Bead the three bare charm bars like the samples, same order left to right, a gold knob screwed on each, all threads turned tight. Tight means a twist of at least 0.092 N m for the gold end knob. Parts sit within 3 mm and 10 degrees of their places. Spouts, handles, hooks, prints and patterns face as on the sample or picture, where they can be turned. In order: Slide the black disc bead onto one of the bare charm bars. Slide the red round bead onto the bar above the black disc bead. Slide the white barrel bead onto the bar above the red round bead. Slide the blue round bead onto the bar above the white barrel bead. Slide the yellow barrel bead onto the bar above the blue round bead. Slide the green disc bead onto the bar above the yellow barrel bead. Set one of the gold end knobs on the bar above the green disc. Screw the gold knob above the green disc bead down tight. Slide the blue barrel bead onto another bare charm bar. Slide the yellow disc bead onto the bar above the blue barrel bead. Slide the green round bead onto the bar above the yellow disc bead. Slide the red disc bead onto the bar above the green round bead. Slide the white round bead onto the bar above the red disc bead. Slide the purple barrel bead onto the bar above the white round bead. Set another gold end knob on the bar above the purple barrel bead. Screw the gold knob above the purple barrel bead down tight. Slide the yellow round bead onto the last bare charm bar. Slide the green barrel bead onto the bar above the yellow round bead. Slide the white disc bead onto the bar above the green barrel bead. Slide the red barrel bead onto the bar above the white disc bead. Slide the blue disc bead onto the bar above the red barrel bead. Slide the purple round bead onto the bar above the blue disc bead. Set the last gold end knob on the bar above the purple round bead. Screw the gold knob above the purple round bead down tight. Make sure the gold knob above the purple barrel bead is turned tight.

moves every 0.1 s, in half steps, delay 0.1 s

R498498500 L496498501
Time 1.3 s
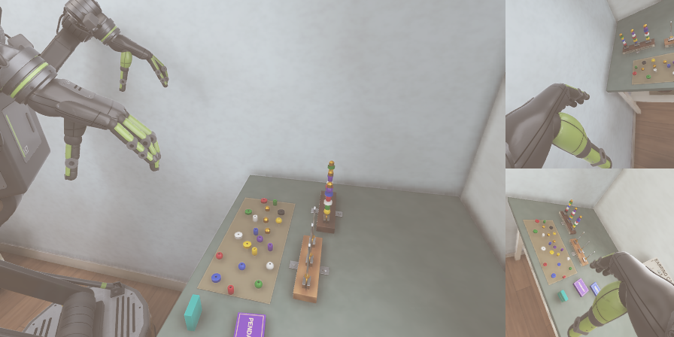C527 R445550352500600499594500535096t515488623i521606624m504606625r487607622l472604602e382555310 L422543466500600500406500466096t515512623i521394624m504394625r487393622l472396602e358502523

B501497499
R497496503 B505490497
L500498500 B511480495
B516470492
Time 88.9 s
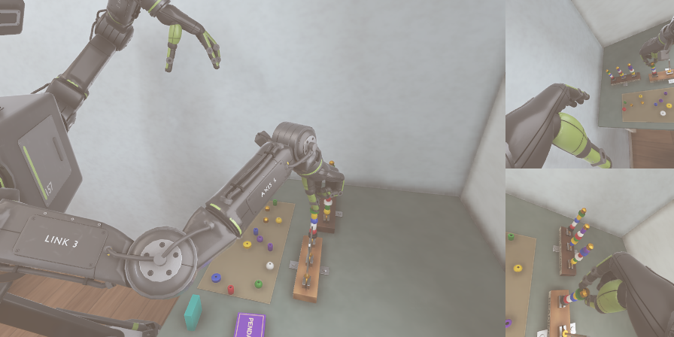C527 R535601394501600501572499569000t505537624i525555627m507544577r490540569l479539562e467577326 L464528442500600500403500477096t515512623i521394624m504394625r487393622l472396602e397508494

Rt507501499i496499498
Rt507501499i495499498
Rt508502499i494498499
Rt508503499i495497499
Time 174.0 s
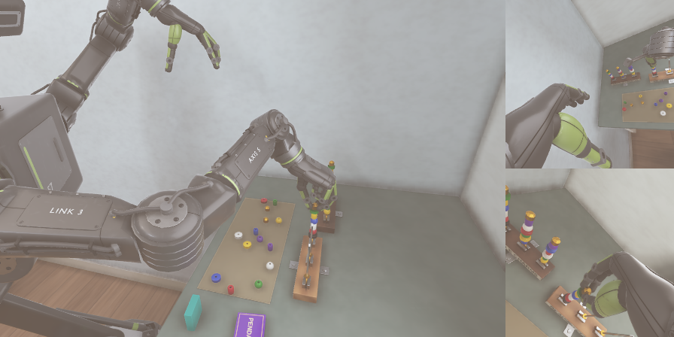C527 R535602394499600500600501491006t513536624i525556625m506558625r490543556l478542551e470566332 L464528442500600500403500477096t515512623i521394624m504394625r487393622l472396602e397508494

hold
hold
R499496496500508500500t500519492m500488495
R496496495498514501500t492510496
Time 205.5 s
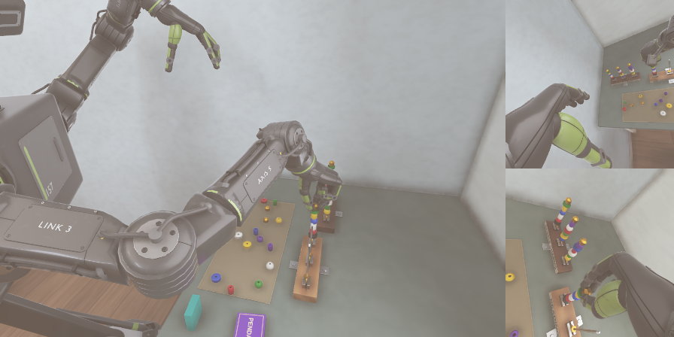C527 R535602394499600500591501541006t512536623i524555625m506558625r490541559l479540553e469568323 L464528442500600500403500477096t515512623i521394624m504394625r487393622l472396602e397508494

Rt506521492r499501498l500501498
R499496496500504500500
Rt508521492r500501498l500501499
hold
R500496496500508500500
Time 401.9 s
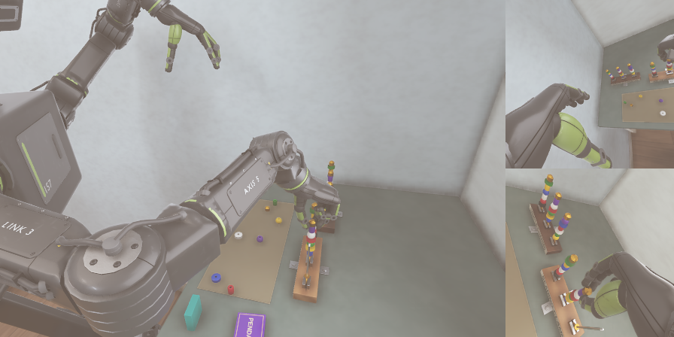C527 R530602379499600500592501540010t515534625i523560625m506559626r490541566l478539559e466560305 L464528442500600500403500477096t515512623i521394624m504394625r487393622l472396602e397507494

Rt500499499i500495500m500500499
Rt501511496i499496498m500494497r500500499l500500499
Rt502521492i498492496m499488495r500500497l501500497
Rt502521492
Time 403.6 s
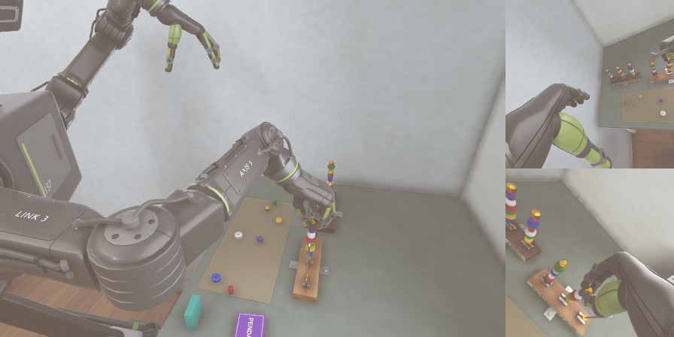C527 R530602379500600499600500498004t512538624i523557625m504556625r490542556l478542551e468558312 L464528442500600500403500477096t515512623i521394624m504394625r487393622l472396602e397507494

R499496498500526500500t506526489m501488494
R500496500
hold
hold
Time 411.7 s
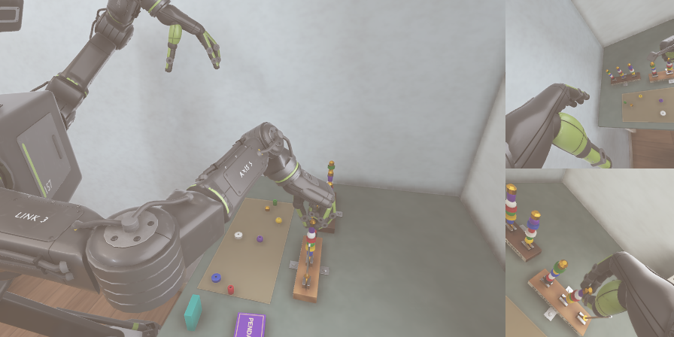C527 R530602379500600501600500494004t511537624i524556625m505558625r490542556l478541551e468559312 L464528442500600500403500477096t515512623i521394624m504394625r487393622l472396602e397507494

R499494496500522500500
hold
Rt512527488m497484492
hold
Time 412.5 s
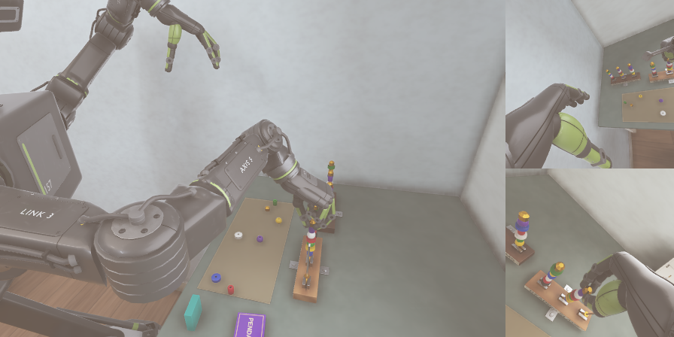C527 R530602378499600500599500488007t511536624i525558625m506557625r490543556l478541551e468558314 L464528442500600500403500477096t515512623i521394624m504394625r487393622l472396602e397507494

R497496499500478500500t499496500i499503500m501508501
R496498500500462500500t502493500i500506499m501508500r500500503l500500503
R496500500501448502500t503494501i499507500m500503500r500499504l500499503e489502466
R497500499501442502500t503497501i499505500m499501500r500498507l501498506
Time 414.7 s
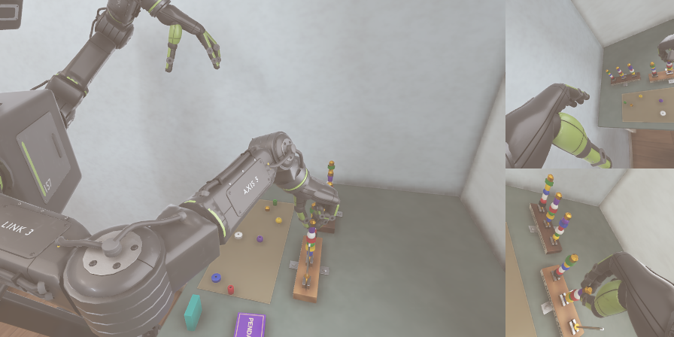C527 R530602378500600499592500540005t515537624i523558625m507557625r490540562l479539556e466560305 L464528442500600500403500477096t515512623i521394624m504394625r487393622l472396602e397506494

R496496500500524500500t502520492i498488496m499490496r500500497l500500498
R497496499500544500500m499490495l500500498e508492521
R497496499500554500500t503522491i497486495m499488494r500501497l500501498
R497496499500552500500t504524490m499487494l500501498
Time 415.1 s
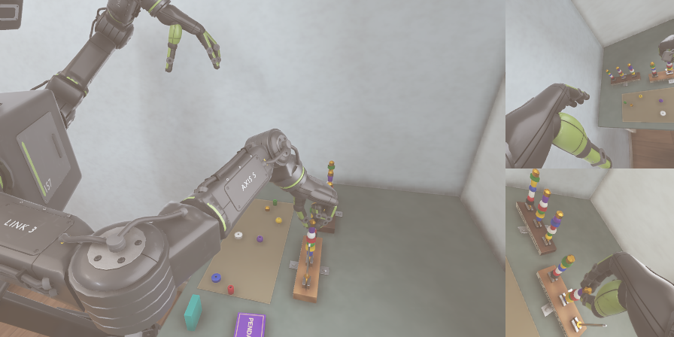C527 R530602378500600500598500519005t514537624i524557626m506557625r490540559l479539553e467559308 L464528442500600500403500477096t515512623i521394624m504394625r487393622l472396602e397507494

R497496499500532500500t504521491i497488495m500488494
R497496497498512501500t505524490i497487495m500487494r499501499l500501499
Rt505521491i498488495m500488494
Rt505524490i497487494m499487493r500501499l500501499
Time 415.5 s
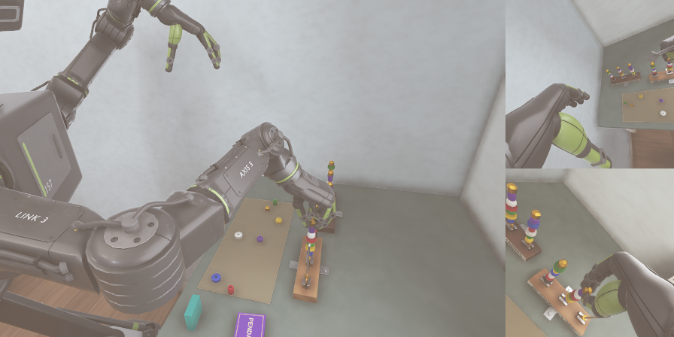C527 R530602379499600500600501499005t513537624i524557626m507557625r490541557l478541552e468558311 L464528442500600500403500477096t515512623i521394624m504394625r487393622l472396602e397507494

R497496499500502500500t505525489i497486494m498486493r500502499
R499496498500516500500t505525489
R500496500500532500500t506525489
R500496500500544500500e508494538
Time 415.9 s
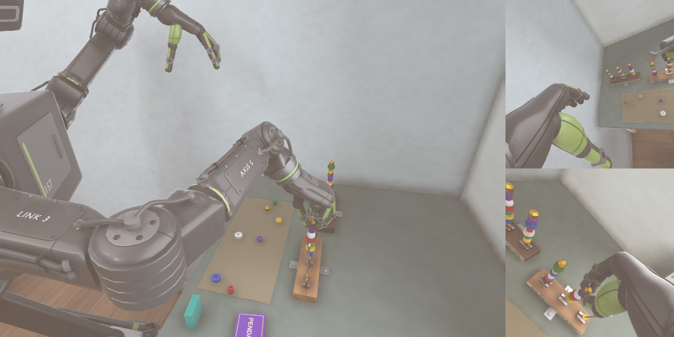C527 R530602379499600500600501491004t513537624i524556625m505556625r490543556l478541551e468559314 L464528442500600500403500477096t515512623i521394624m504394625r487393622l472396602e397507494

R500494500500546500500
R501494497499530498500t505525489
R499494498499512498500
hold
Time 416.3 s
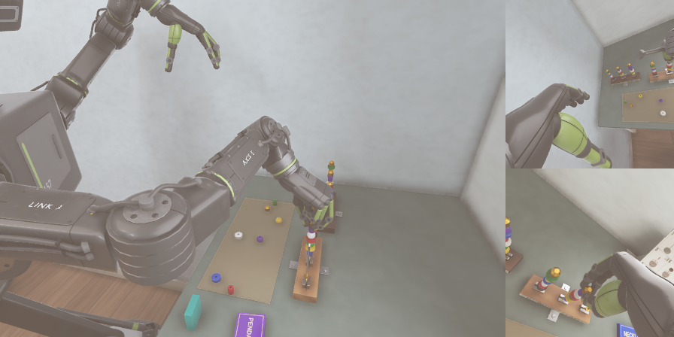C527 R530602379500600500594500465003t513537623i525556625m505553624r490543556l478541551e469558320 L464528442500600500403500477096t515512623i521394624m504394625r487393622l472396602e397507494

R501494497
R501494497500502500500
R501494497500516500500
R500494500500530500500
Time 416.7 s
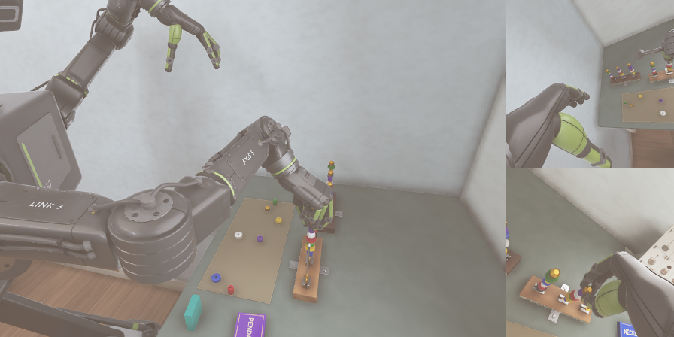C527 R530602379500600500593500462003t512537623i525556625m505553624r490543556l478541551e470558321 L464528442500600500403500477096t515512623i521394624m504394625r487393622l472396602e397507494

R500494500500530500500
R500494500500522500500
hold
R499494498500504500500
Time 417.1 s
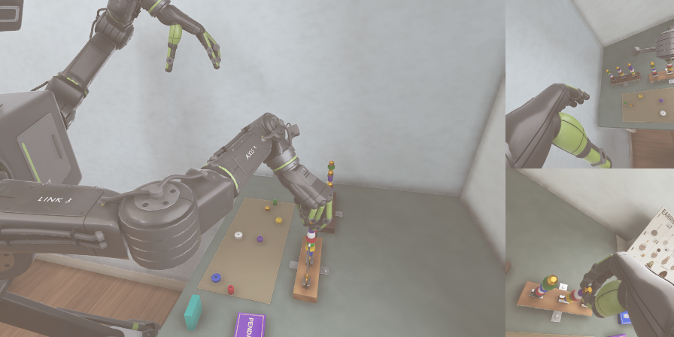C527 R530602379499600500584500446002t512538623i525556625m504554624r490543556l478541551e470558326 L464528442500600500403500477096t515512623i521394624m504394625r487393622l472396602e397507494

hold
hold
R501494497500516500500
R502494499500528500500t508525489m501490495
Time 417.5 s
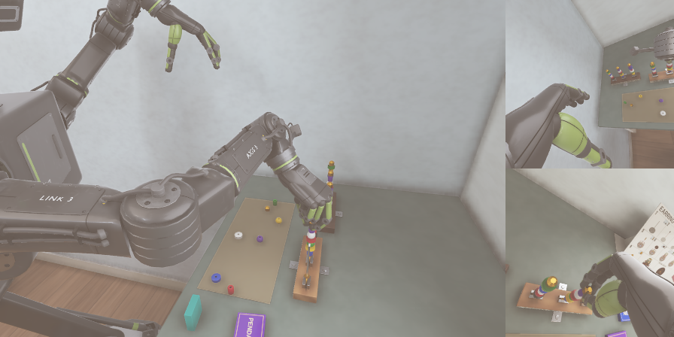C527 R530602379499600500583500444002t512537623i525556625m504554624r490543556l478541551e470558328 L464528442500600500403500477096t515512623i521394624m504394625r487393622l472396602e397507494

R500494500499522498500
hold
hold
R500494500500514500500e501488521
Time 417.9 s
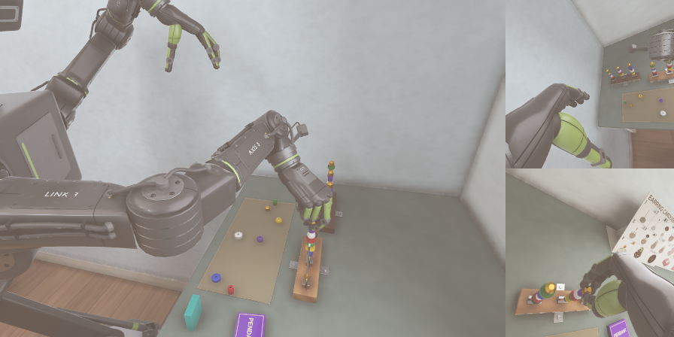C527 R530602379500600499575500433003t513537623i525556625m506554624r490543556l478541551e470558331 L464528442500600500403500477096t515512623i521394624m504394625r487393622l472396602e397507494

R500494500500526500500
R500494500500518500500
Rt505525489
R500494500502502499500
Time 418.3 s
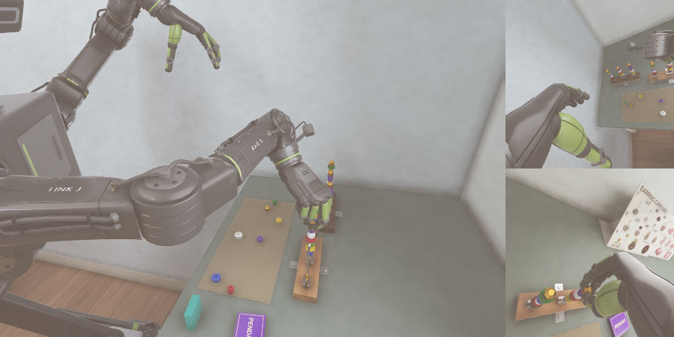C527 R530602379499600499566499425003t513537623i525556625m506554625r490543556l478541551e470557335 L464528442500600500403500477096t515512623i521394624m504394625r487393622l472396602e397507494

hold
hold
R500494500500514500500
R500494500500528500500
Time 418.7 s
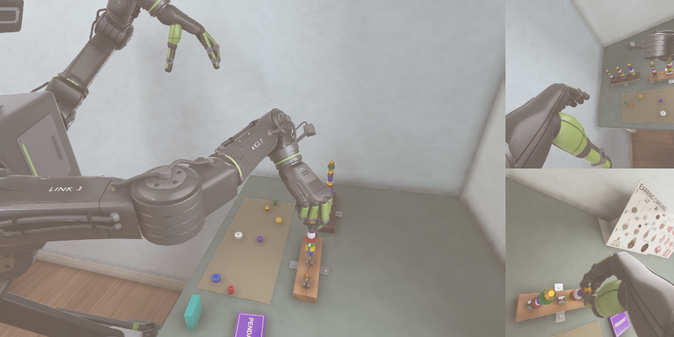C527 R530602379499600499564500423003t512537623i525556625m506554625r490543556l478541551e470557336 L464528442500600500403500477096t515512623i521394624m504394625r487393622l472396602e397507494

R500494500500522500500
hold
hold
R499494498502514499500
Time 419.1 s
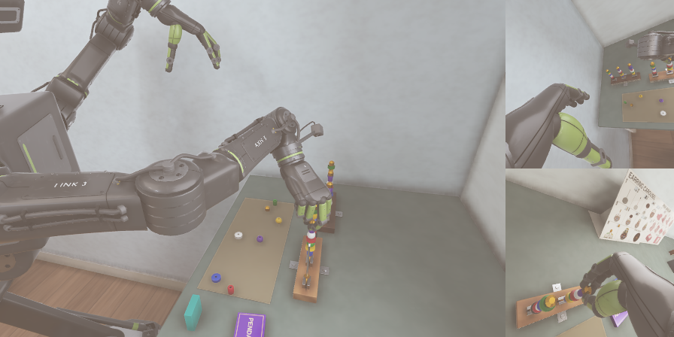C527 R530602379499600499554499416003t512537623i525556625m506554625r490543556l478541551e470557340 L464528442500600500403500477096t515512623i521394624m504394625r487393622l472396602e397507494

R499494498502526499500
R499494498500518500500
hold
hold
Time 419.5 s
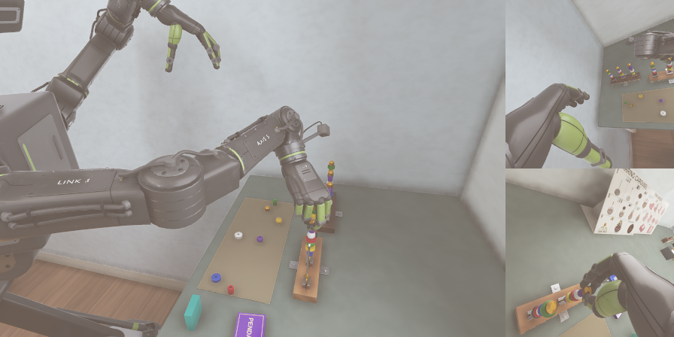C527 R530602379499600499543500410003t511538623i525556625m506555625r490543556l478541551e470557344 L464528442500600500403500477096t515512623i521394624m504394625r487393622l472396602e397507494

hold
R499494498502514499500
R499494498502526499500
R499494498500518500500
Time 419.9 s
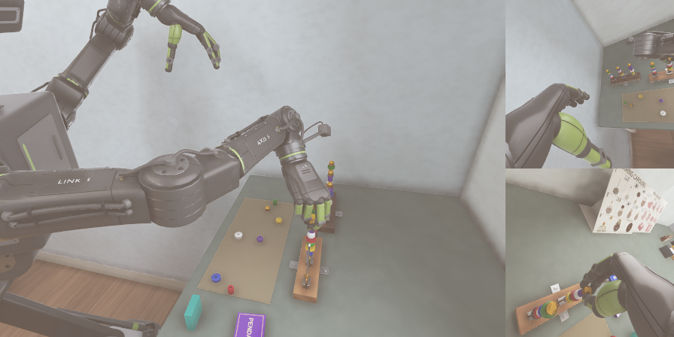C527 R530602379499600500537500407003t511537623i525556625m506555625r490543556l478541551e469557347 L464528442500600500403500477096t515512623i521394624m504394625r487393622l472396602e397507494

R499494498500506500500
hold
hold
Rt504513495i498493497m499495497
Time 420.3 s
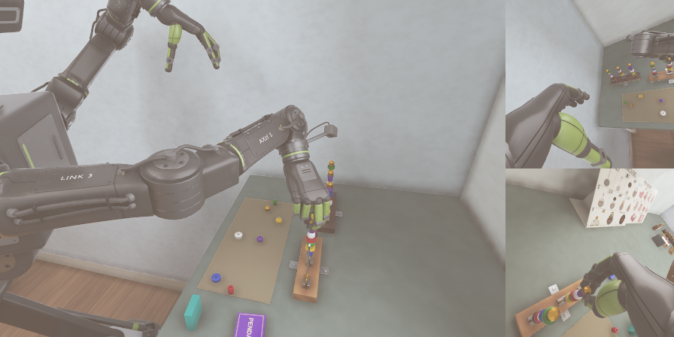C527 R530602379499600499532500405004t510537623i524557625m506555625r490543556l478541551e469557349 L464528442500600500403500477096t515512623i521394624m504394625r487393622l472396602e397507494

Rt499500500i500499500m499500500
Rt500498500i500502500m500502500
Rt500497500i500504500m501504500
Rt502491500i501510500m501511500r500499502l500499501
Rt504490501i500509500m501512500r500497503l501498505
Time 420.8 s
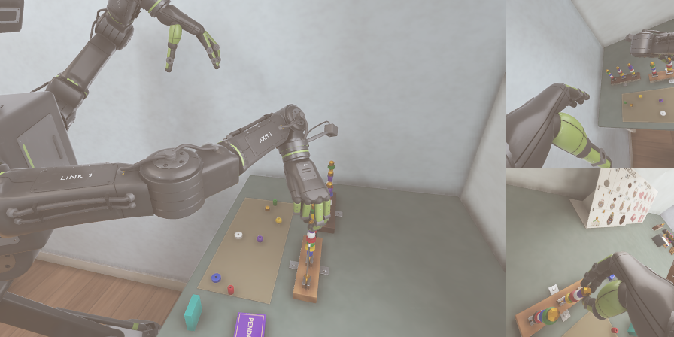C527 R530602379499600499532500405014t510532624i525562625m506561625r490543556l478541551e469557349 L464528442500600500403500477096t515512623i521394624m504394625r487393622l472396602e397507494

Rt504494501i499506500m500509500r500499505l500499504
Rm500502500r500499503l500499503
Ri499500500r500501504l501499504
Rt501501500r500500504l501499504
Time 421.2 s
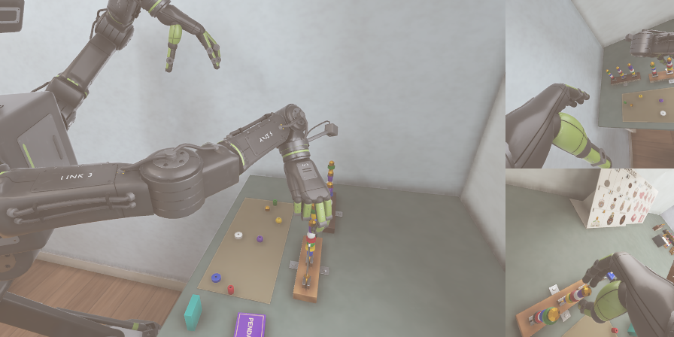C527 R530602379499600500532500405027t514526624i524568625m506568625r490541561l478539556e469557349 L464528442500600500403500477096t515512623i521394624m504394625r487393622l472396602e397507494

hold
Rr500500502
Rr500500502l500500501
Rr500499501
Rr500499501
R497498497500496500500t501503500i500499500m500499500
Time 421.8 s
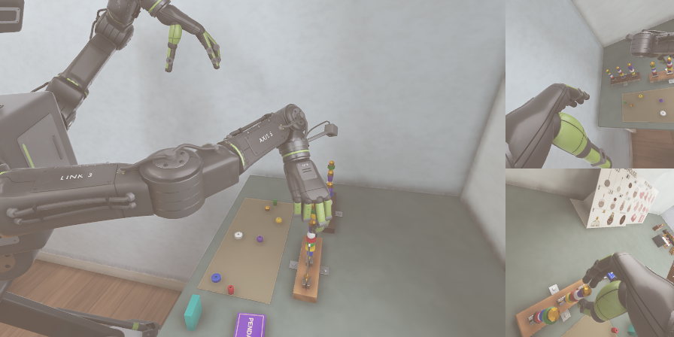C527 R530602379499600500532500405026t515527624i524567625m506568625r490540565l478539560e469557349 L464528442500600500403500477096t515512623i521394624m504394625r487393622l472396602e397507494

R497498499500488500500t501510498i500495499m500496499r500500499l501501499
R499498498500468500500t501504499i500498499m500498499r500500501l501500500
R499498498500442500500t501509498i499495499m500495499r500500498l500500498
R499498496500424500500t499495501i500501501m500500501r500500501l500500501e507502412
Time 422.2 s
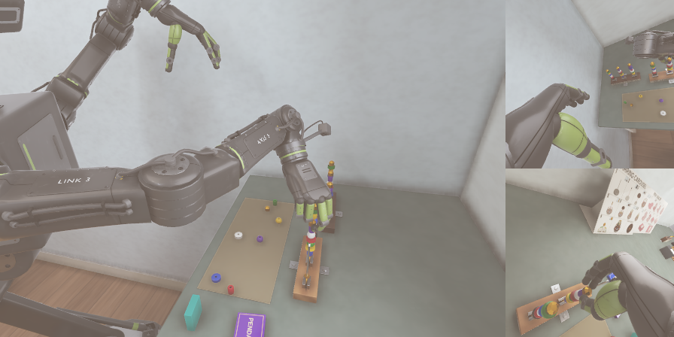C527 R531602379499600499554500416016t516533623i523564624m506564624r490540565l479539559e470558340 L464528442500600500403500477096t515512623i521394624m504394625r487393622l472396602e397507494

R497498497501416502500m500501501
R497498497501416502500t499493502l500500501
R497500499501416502500t500497500e492502417
R497498499503416501500
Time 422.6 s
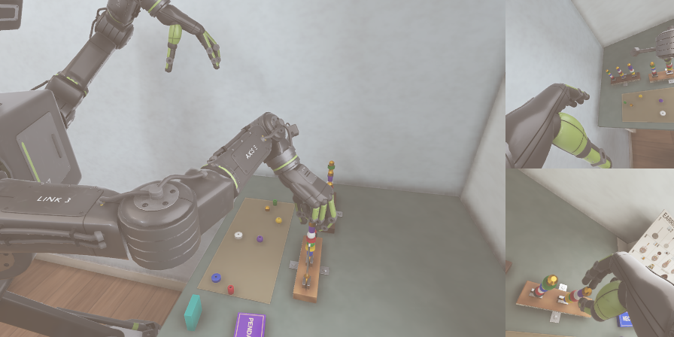C527 R530602379499600499594500465023t515528625i524565626m506565625r490540566l479539560e470558321 L464528442500600500403500477096t515512623i521394624m504394625r487393622l472396602e397507494

R497498499503418501500t500501500
R497498499500418500500e486500441
R499498498500416500500
R499496498502436499500
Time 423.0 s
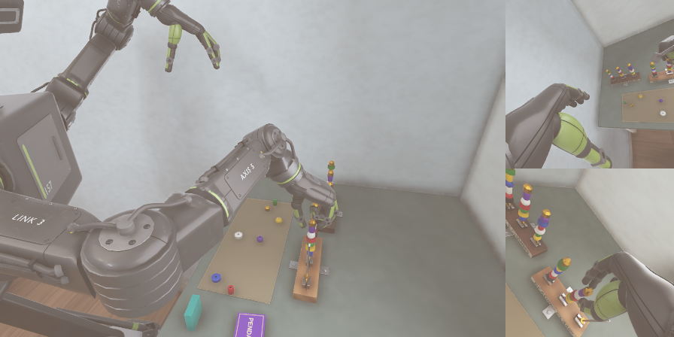C527 R530602379499600499596501527022t515528625i524565626m506565625r490540566l478539560e467559307 L464528442499600500403500477096t515512623i521394624m504394625r487393622l472396602e397508494

R500494500502470499500
hold
R498498501
R497498499500500500500
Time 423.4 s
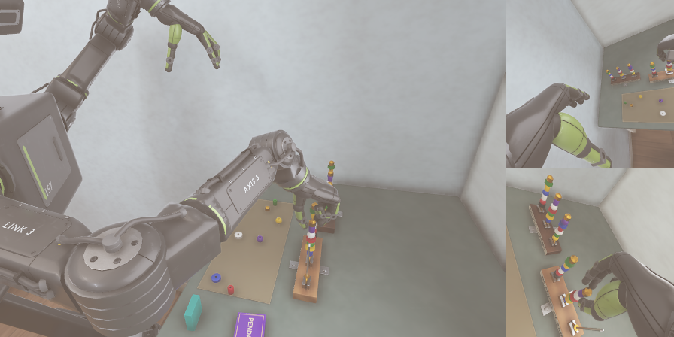C527 R530602379500600499592500539022t515528625i524565626m506565625r490540566l478539560e466559305 L464528442500600500403500477096t515512623i521394624m504394625r487393622l472396602e397507494

hold
hold
R499498498t500506500i500494500m500495500
R499498496503500501500
Rt500506500i500494500m500495500
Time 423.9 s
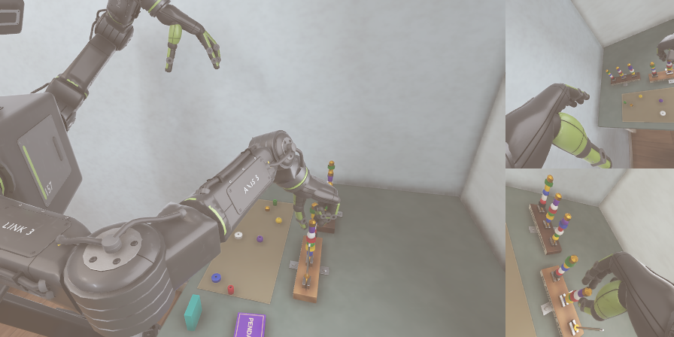C527 R530602379500600500592500540016t515531625i524562626m506563625r490540566l478539560e466559305 L464528442500600500403500477096t515512623i521394624m504394625r487393622l472396602e397507494

Rt500506500i500494500m500495500
Rt500501499i500499499m500495500
Rt500505498i499496498m500498499
Rt501515495i498492497m499495497r500500498l500500498
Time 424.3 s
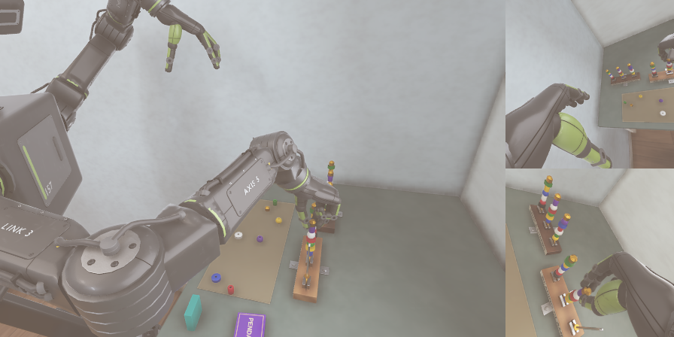C527 R530602378499600501592500540010t515534625i524559626m507558626r490540566l478539560e466559305 L464528442500600500403500477096t515512623i521394624m504394625r487393622l472396602e397508494

Rt502520493i498490497m499493496r500500497l501500497
hold
Rr500500497l501501497
Ri498490496r500500497
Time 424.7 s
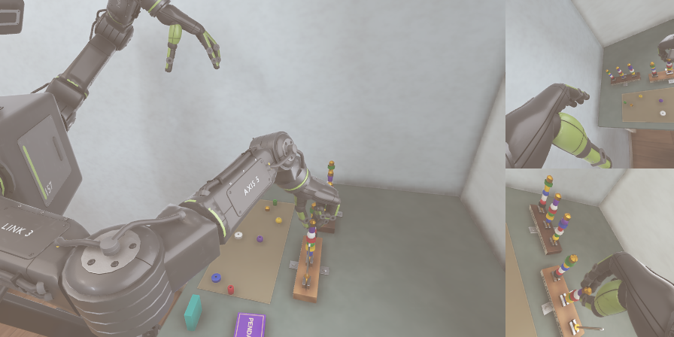C527 R530602378499600500592501540007t515536624i524558626m506557625r490540563l479539556e466559305 L464528442500600500403500477096t515512623i521394624m504394625r487393622l472396602e397508494

R500498500500504500500i498489496r500500497l501500498
R500498500500524500500t501518493r500500497l500500498
R497498499500544500500t501520492i498489496m500493497l500500498
R498496501498554501500t501522491i497488495r500501497l500500498
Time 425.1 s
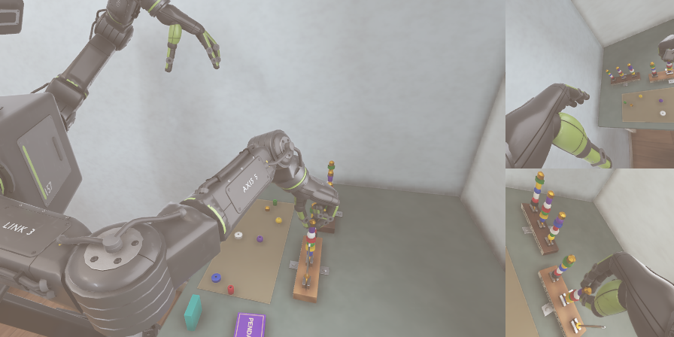C527 R530602378499600501597501523006t515537624i524557625m506557624r490540559l479540554e466559307 L464528442500600500403500477096t515512623i521394624m504394625r487393622l472396602e397508494

R500496500497552499500t503523491i497487495m500492496l500501498
R499496498499532498500
Rt506523491i498489496r499501499
Rt507523491m500491496r499501499l500501499
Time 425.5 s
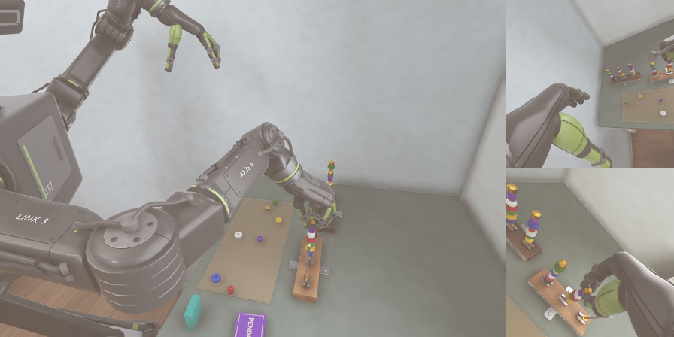C527 R530602379499600500600501499005t512537624i524556625m506558625r490541557l479541552e468559311 L464528442500600500403500477096t515512623i521394624m504394625r487393622l472396602e397508494

hold
R499496498500502500500
R499496498500516500500t507523491m499490495r500501499
R500496500500528500500
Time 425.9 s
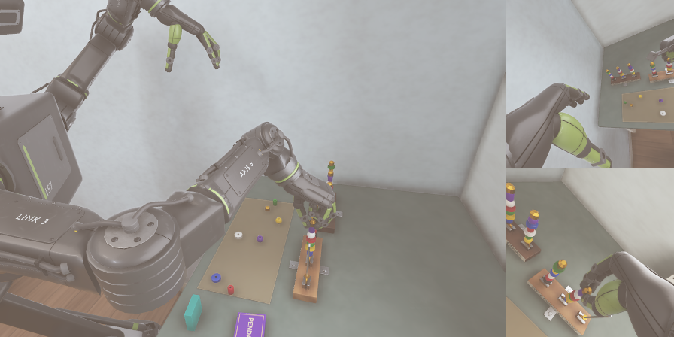C527 R530602379499600500600501494005t512537624i525556625m507558625r490542556l478542551e468559312 L464528442500600500403500477096t515512623i521394624m504394625r487393622l472396602e397507494

R500496500500522500500
Rt509523491e504490511
hold
hold
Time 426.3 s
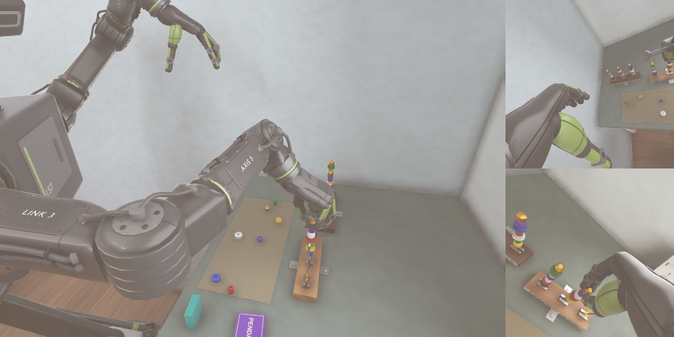C527 R530602379499600500599501484005t511537624i525555625m506558625r490543556l478542551e469558315 L464528442499600500403499477096t515512623i521394624m504394625r487393622l472396602e397508493

R499496498500512500500t510524490
R497496499500524500500
R497496499500520500500
Rt512523490m499489494
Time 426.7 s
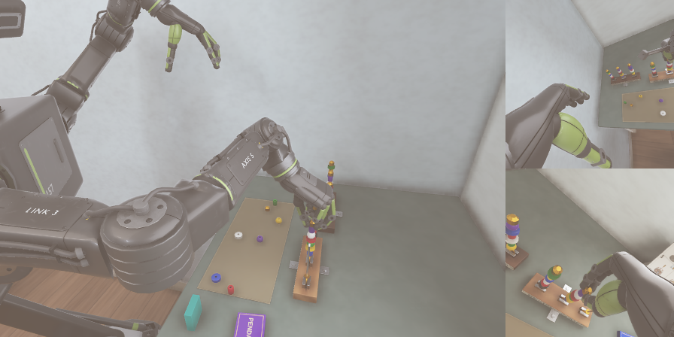C527 R530602379499600501596501473004t511537624i525555625m507558625r490543556l478542551e469558317 L464528442500600500403500477096t515512623i521394624m504394625r487393622l472396602e397508493

hold
hold
R499496498500508500500t513523490i496489495
R499496498500514500500
R499496498498512501500
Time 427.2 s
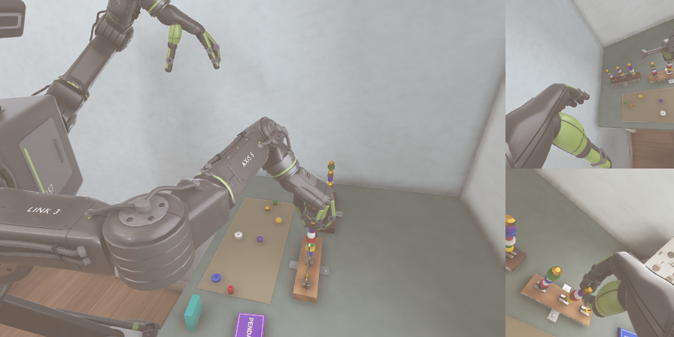C527 R530602379499600501595501469004t511537624i524555625m506558624r490543556l478542551e469558319 L464528442500600500403500477096t515512623i521394624m504394625r487393622l472396602e397508493

Rt514524490
R499496496500502500500
hold
R499496496500502500500t515524490
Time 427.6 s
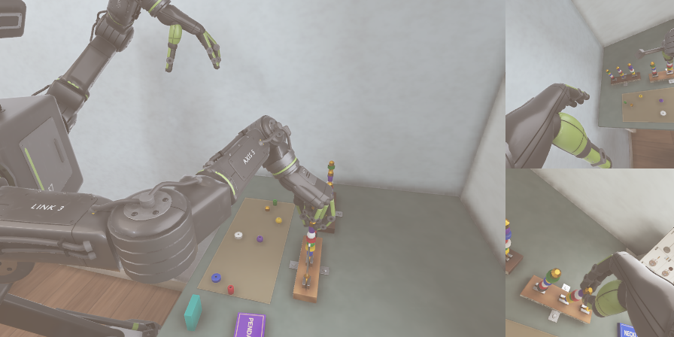C527 R530602379499600500594501466005t511537624i524555625m506559624r490543556l478542551e470558320 L464528442500600500403500477096t515512623i521394624m504394625r487393622l472396602e397508493

R499496496500508500500
R499496496500514500500
R496496495500512500500t503521491m499486494
Rt491510495i498491496m500491496
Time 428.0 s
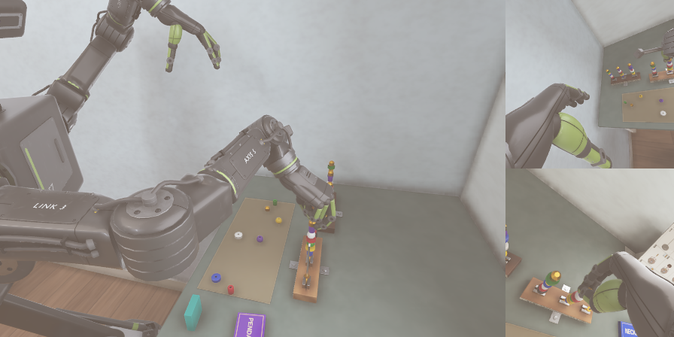C527 R531602379500600500592500460000t528550619i523554624m506556624r490543556l478542551e470558321 L464528442499600500403499477096t515512623i521394624m504394625r487393622l472396602e397508493

Rt491509496
R491496499
R496496500500500500500i499489496m499492496
hold
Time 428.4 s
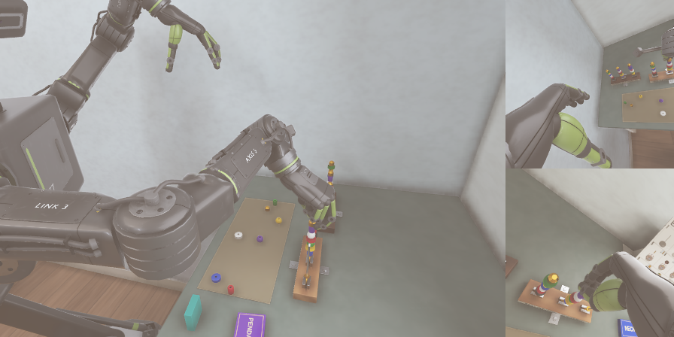C527 R531602379500600500591500459000t528550620i522556625m507556624r490543556l478542551e470558321 L464528442499600500403500477096t515512623i521394624m504394625r487393622l472396602e397508493

hold
Rm500492496
R497498499500500500500t491510495
hold
